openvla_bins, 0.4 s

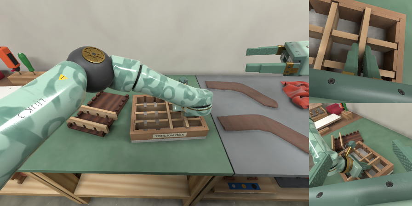R 275 -125 376, -86 -13 50, 47 -59 66, 110. L 120 14 595, -4 9 100, 100 -5 4, 10. Base. Head 11 43. Camera 1017, 0 -74 -68

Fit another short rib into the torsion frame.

128 128 128 128 128 128 255 128 137 137 128 128 128 0 128 128 128 128 128
